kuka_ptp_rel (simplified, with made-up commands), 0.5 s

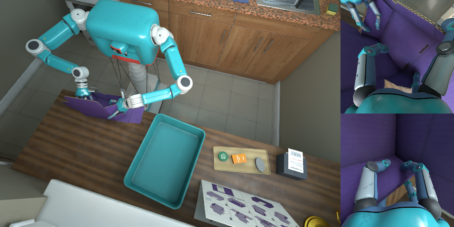R joints 80 48 -79 116 35 -73 130, 544 -106 51, 70 14 -70, 62 -60 51, 34, tips 0 -28 126, 19 0 123, 0 20 124, -17 0 124. L joints 60 51 -48 99 102 -56 41, 501 89 71, 7 -76 -64, -99 3 -13, 126, tips 0 92 108, 31 0 123, 0 -81 119, -77 0 123. Torso joints 304. Base. Camera 851 541 991, -40 -11 -91, -27 96 1

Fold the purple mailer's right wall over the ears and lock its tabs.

R: PTP_REL {A1 -0.71, A2 -0.28, A3 -0.26, A4 -0.44, A5 -0.78, A6 0.63, A7 -0.11}
R: GRIP(0.0)
R: SET_thumb({thumb_x 0.0, thumb_y 9.0, thumb_z -5.3})
R: SET_index({index_x -18.6, index_y 0.5, index_z -12.0})
R: SET_middle({middle_x 0.0, middle_y -19.2, middle_z -12.0})
R: SET_ring({ring_x 18.8, ring_y 0.5, ring_z -12.2})
L: PTP_REL {A1 -0.04, A2 -0.01, A3 0.03, A4 -0.12, A5 0.09, A6 -0.03, A7 -0.15}
L: SET_thumb({thumb_x 0.0, thumb_y -1.0, thumb_z 0.6})
L: SET_ring({ring_x 3.0, ring_y 0.0, ring_z 2.3})
